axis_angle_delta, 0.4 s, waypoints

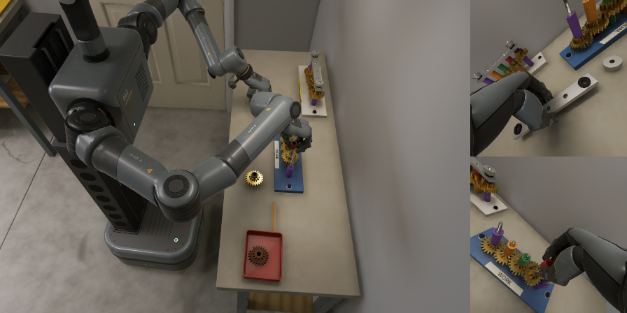R 610 -18 141, 0 -1 -100, 98 21 0, 13, tips 17 32 123, 25 61 125, 6 63 125, -13 57 121. L 484 255 26, 0 0 -100, -100 -7 0, 20, tips 16 -27 123, 25 -64 125, 6 -64 124, -14 -65 121. Base. Camera 504 -674 981, -7 57 -82, 99 12 0

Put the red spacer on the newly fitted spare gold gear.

right position: -0.1 0.0 -0.9; rotation: 0.98 0.19 0.03 0.5; gripper: 0.0; thumb: 0.2 1.6 -0.5; index: -0.1 -0.9 -0.3; middle: 0.0 -0.7 -0.2; ring: -0.1 0.1 0.0
left position: 0.0 0.0 0.1; gripper: 0.5; thumb: 0.3 -2.7 -1.0; index: -0.1 1.6 -0.6; middle: 0.0 0.9 -0.4; ring: -0.2 0.2 0.0
base: 0.0 0.0 0.0
